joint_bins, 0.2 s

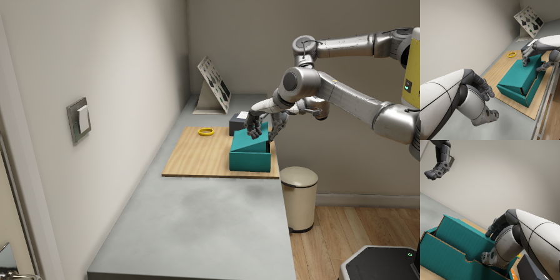R joints 81 36 -109 117 -1 -86 130, 642 5 971, 54 13 -83, 84 -2 54, 36, tips 14 23 134, 25 75 135, 6 76 135, -11 74 132. L joints 48 66 -40 117 71 -59 28, 651 233 1044, 0 -17 -99, -85 52 -9, 30, tips 15 -28 135, 25 -74 135, 7 -74 135, -11 -74 131. Torso joints 745. Base. Camera 696 1271 1449, 11 -92 -38, -99 -11 -3

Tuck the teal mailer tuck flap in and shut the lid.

137 137 143 132 180 157 111 82 128 127 129 128 128 128 128 129 128 128 128 128 129 128 128 128 129 127 128 72 128 128 128 128 128 128 128 128 128 128 128 128 126 128 128 128
